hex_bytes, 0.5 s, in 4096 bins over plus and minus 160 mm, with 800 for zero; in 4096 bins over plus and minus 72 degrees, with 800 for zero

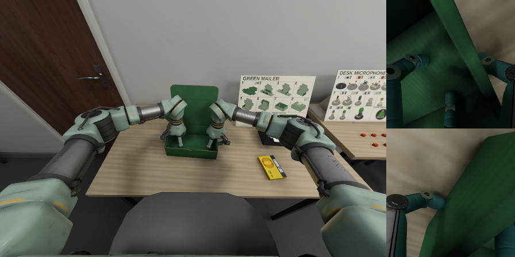R 114 570 436, 0 100 -1, -100 0 9, 15, tips 0 -16 130, 11 10 131, -12 10 131. L -92 557 448, -8 100 1, -99 -8 9, 78, tips 0 49 147, 37 -21 146, -42 -25 146. Base. Head 1 45. Camera 1377, 0 71 70, 100 0 0

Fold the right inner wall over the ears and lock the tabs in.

800800800800800800FF880080C8017F87F47FA8008008008028137F28008008006E48008008008737BE7FE7E17FE80A800800800800800
